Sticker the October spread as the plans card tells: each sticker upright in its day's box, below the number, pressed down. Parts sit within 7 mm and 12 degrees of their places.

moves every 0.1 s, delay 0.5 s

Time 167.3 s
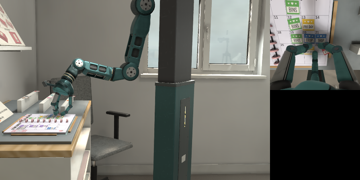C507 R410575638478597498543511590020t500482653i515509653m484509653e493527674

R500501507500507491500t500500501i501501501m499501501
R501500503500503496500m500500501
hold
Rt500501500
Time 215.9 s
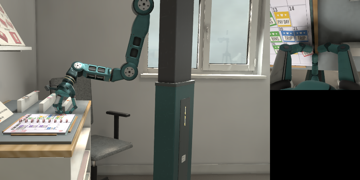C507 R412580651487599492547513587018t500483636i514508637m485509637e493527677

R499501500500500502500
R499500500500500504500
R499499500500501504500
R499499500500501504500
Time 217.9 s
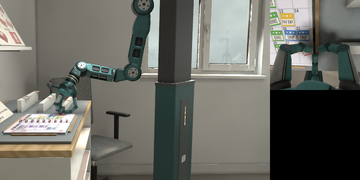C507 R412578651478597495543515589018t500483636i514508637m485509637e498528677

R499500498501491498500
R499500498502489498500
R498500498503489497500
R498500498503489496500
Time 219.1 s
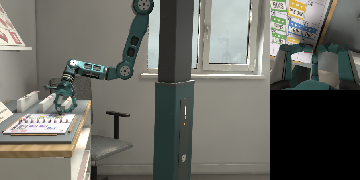C507 R412578649491599496513505599017t500483636i514508637m486508636e485526676

R500501499502498497500m502499500
R500501498504496495500
R499501498504495494500
R499502498504496493500m501500500
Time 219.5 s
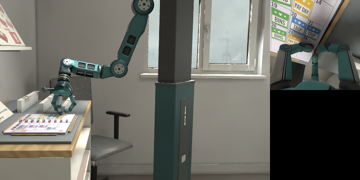C507 R412579649497600500503501600017t500483636i514508637m486508636e480524675

R500502498504496494500
R501501498504496494500
R501502498504495494500
R500502498504495495500
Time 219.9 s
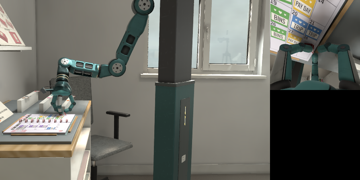C507 R412579649503600504498497600017t500483636i514508637m486508636e476522674

R500501498504496496500m500500501
R501501498504496496500
R501501498503494496500
R501502499502494496500m499500501
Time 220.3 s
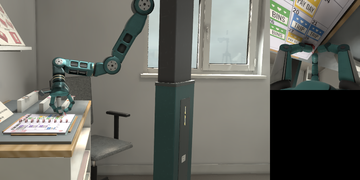C507 R412579648511599510491491599016t500483636i514508637m486508636e469519672

R500501500502496498500
R500501500
Rm499501501
hold
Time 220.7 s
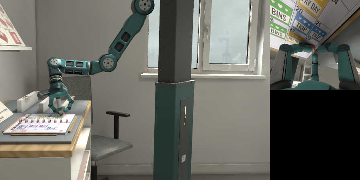C507 R413579648516597516483487598017t500483636i514508637m486508636e465516669

hold
R501501500501497499500m498501501
R501502499502494498500
R501501499502492498500m498501502
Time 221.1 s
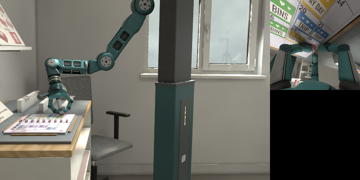C507 R413579648518597518479486597017t500483636i514508637m486508636e463515668

R501501499501492498500
R501501499501491498500
R501501499500491498500
hold
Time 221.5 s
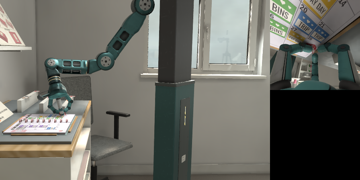C507 R413579648518596520475485596017t500483636i514508637m485508636e462514668

Rt500499501m501500499
hold
Rt500499502
R500501500500500501500
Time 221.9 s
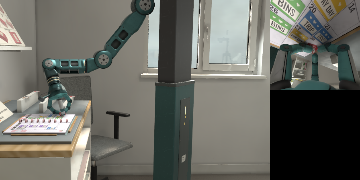C507 R413580648518595524462485591017t500484636i514508637m484509638e459512666

R500501500496499503500
R500501500492499505500t500498502
R500501501491499505500
R500501501491499506500
R500502500490500506500t500498501
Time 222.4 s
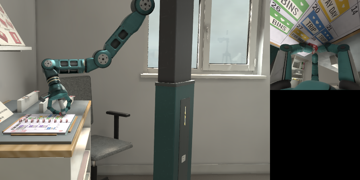C507 R413580647518596523461485591017t500484636i514508637m485509637e459512666

R500502500490500506500
R500501500492500505500
R500501500493501504500t500498501
R500501500495501503500
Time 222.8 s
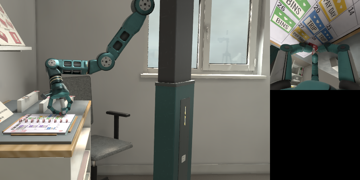C507 R413580647510599512460493591017t500483637i514508637m485509637e465516670

hold
hold
hold
Rt500503500i497498500m503498500
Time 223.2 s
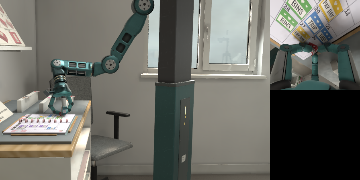C507 R413580647502600499461502592018t500483637i514508637m485509637e470519673

Rt500505500i495497500m505497500
R499500501t500505500
Rt500505500i495497500m505497500
Rt500505500i495497500m505497500
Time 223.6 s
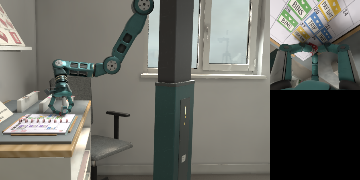C507 R413580647501600497461503592018t500482637i514508637m485509637e471520673

Rt500505500i495497500m505497500
R501501500t500500499i498499499m505497499
Rt500502498i497498497m503498497
Rt500503497i495497495m504498495
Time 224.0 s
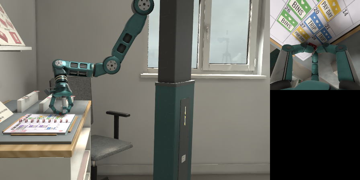C507 R412580647501600497461503592007t500488637i510506637m490506637e470520673

hold
Rt500504498
Rm505497497
hold
hold
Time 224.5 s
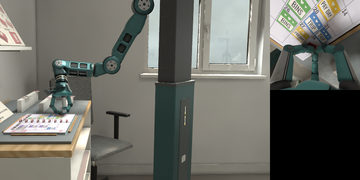C507 R412580647501600497461503592002t500490637i507504637m493504637e470520673

R500499500
R500498500
R500497499
R500496499
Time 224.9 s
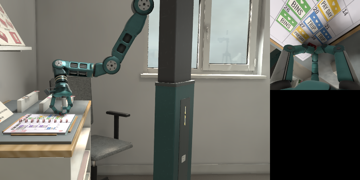C507 R413580647501600497461503592001t500490636i507504636m493504636e470520673

R500497499
R500497498
R500497498
R500498498
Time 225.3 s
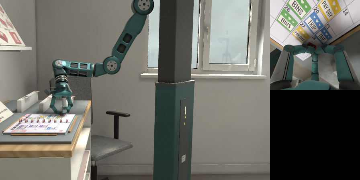C507 R413580647501600497461503592001t500490636i507504637m493504636e471520673

R500498498
R501497498
R500497498
R500496498
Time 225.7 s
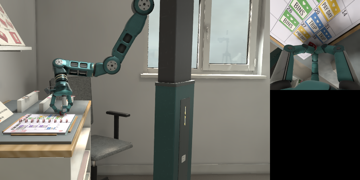C507 R413578646501600497461503592001t500490636i507504637m493504636e471520673

R501496498
R502496498
R502495498
R502495497
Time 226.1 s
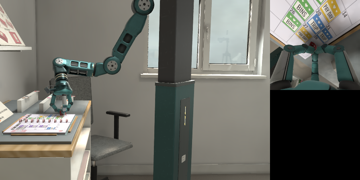C507 R413578646501600497461503592000t500490636i507504637m493504636e471520673

R502495496
R501495497
hold
R500499500
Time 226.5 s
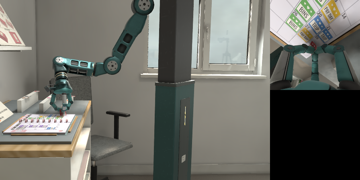C507 R414576645501600497461503592000t500490636i507504637m493504636e471520673

hold
hold
R499500499498502499500
R499500499495506498500
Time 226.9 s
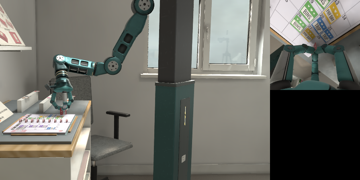C507 R414574643501600497461503592000t500490636i507504637m493504636e472520672

R498501499492509498500
R498502499490511498500
R497502499489513498500
R497502498490513497500
R498502498491511498500
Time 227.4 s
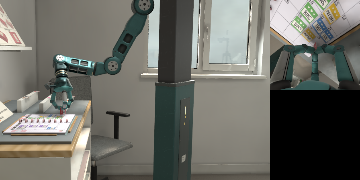C507 R414573643502600494465506593000t500490636i507504637m493504636e472520673

R498501499492509499500
R499501499494506499500
R500501499496504499500
R500501499
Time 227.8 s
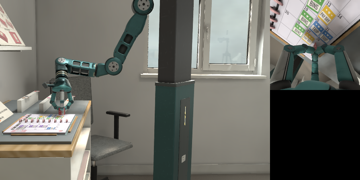C507 R413574642503598478482522596000t500490636i507504637m493504636e474521676

R500502500
R500503501501500500500
R499502503
R499502503502500500500
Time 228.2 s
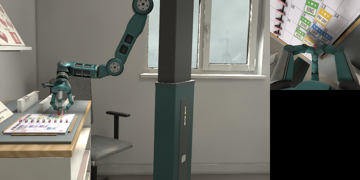C507 R412575641502595469492531595000t500490636i507504637m493504636e475522678

R500502503502500500500
R500502503503500500500
R500502503504500501500
R500502502504499501500
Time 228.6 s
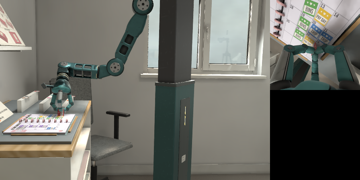C507 R412576642502595470493530595000t500490636i507504637m493504636e476522678

R500503502503500500500
R500503502504500500500
R500503502505500500500
R500504501505500500500
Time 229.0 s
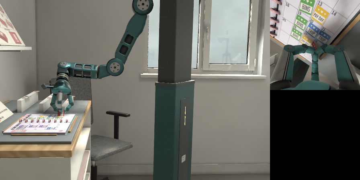C507 R412577643501597474493526596000t500490636i507504637m493504636e476522677

R499504501505500501500
R500503500506500501500
R500502500507500501500
R500502500507500501500
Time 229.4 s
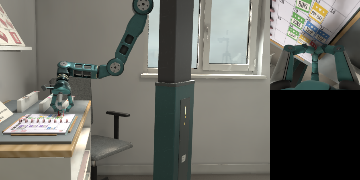C507 R412578644502598480492520598000t500490636i507504637m493504636e476522677

R500502500506500500500
R500502500505500500500
R500501500504500500500
hold
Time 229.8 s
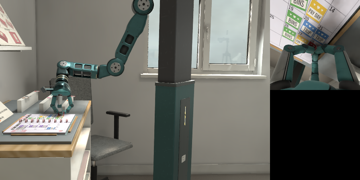C507 R412579645500599489492511599000t500490636i507504637m493504636e476522675

R500500500501500500500
R500500500
hold
Rt500505497i494496496m505497496
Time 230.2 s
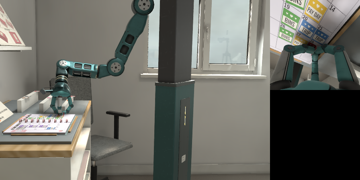C507 R412580645500600496492504600000t500490636i507504637m493504636e475522674

R500501500503500500500t500507495i492495493m507496494
R500501500506500501500t500505497i494496495m506496496
R500500500506500501500t500502499i498499499m502499499
R500500501504500500500t500499500i501500500m499500500
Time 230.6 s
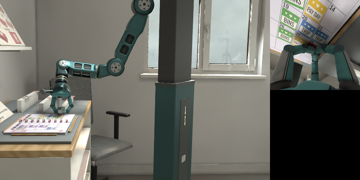C507 R412580645500600497492503600000t500490636i507504637m493504636e475522674

R500501502t500498500i502501500m499501500
R500501503t500499500i500500499
R500500504i501500500
R500500504t500497501i503501500m497502500
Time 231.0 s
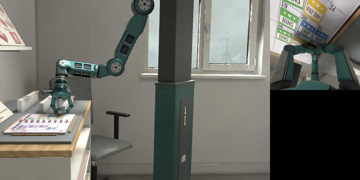C507 R412580645499600504492496600000t500490636i507504637m493504636e475522672

R500500504t500491501i509505500m490506500
R500500504t500495501i504503500m494504500
R500500503t500491501i506503499m490506499
R500501503t500493501i502501500
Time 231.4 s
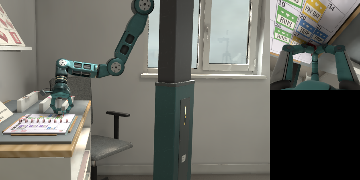C507 R412580646500600505492495600003t500488636i508505637m492504637e475522672

R500501503t500488501i506503500m490506499
Rt500490501
R500500501m494504500
Rm501500501
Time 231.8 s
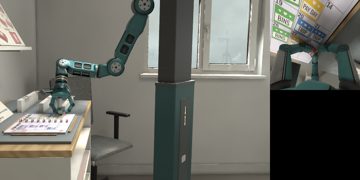C507 R412580647500600505492495600018t500482636i514508637m485509636e475522673

Rt500498501m504498501
Rt500500501
Rt500501502
Rt500502502m502499500
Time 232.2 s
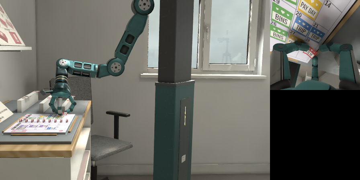C507 R412580648500600505492495600036t500471636i519511637m475514635e475522673

Rt500502501
R499501500t500503501
hold
R498501499t500502501
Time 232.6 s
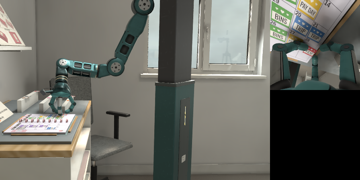C507 R412580648500600505492495600034t500471636i520512637m479512636e475522673

hold
R498501499t500501500
hold
hold
hold
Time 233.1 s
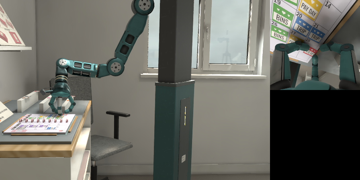C507 R411580648500600505492495600031t500475637i520512637m480512636e475522673

R500497502499496499500t500505500i496497500m504498500
R500495503499492498500
R500495503498488496500t500505500i495497500m504498500
R501498503497486495500t500500499i499499499m501499499
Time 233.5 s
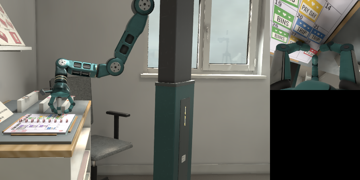C507 R411580647500600505492495600030t500476636i520512637m480512636e475522673

R501499504497485494500t500502498i496498497m504498498
R502500504497484494500t500499500i499500500m501500500
R501499504497485495500t500502500i497498499m503498499
R502500504498486495500t500504498i494497497m505497497
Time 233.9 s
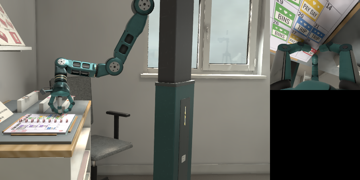C507 R411579648501600504484496599022t500481636i517510637m483510636e472520673

R502500504498487495500t500500501i500500501m500500501
R501500503498489496500t500500501i503502502
R500501502499493498500t500499502
R500502501500497499500i502501501
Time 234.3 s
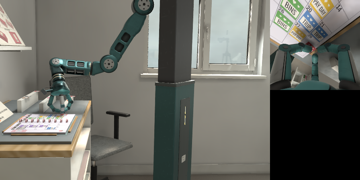C507 R412578649509600500462503592018t500482636i514508635m485508635e464516673

R501502501500499499500
hold
R500500500
hold
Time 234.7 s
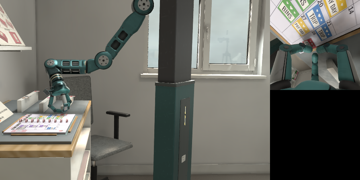C507 R413578651515599499447509584015t500483636i513508636m486508636e459513673

hold
hold
R500502500
R500503500
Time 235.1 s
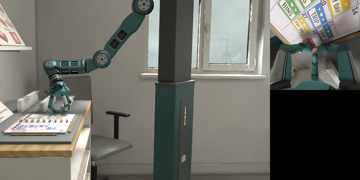C507 R413579651516599500445509583017t500483637i514508636m486508636e458512673

R500503500
R501502500
R502501500
R503501500
R504500500
R504500500
